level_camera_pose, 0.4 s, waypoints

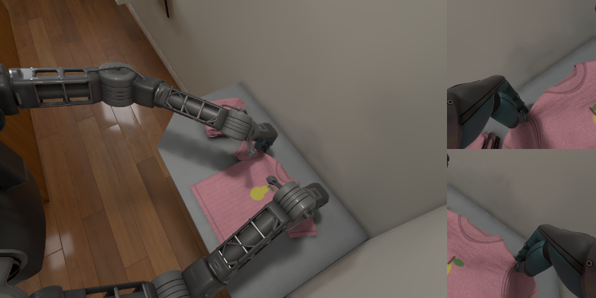R 268 752 282, 5 100 2, 86 -5 50, 0, tips 15 36 125, 21 50 125, 6 52 126, -13 47 121. L 158 754 478, 5 100 3, -87 6 -49, 0, tips 14 -37 125, 21 -49 125, 4 -48 124, -12 -47 122. Base. Camera 816, 2 85 53, 100 -2 0
R567688320505600502586495550000t500500500i500500500m500500500r500500500 L539689369505600503413506451000t500500500i500500500m500500500r500500500 B500500500

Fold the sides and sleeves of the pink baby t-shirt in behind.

R566681320507600504586492550000t504534484i499480491m499489494 L539681369507600504413508451000t504467485i498519491m501506497
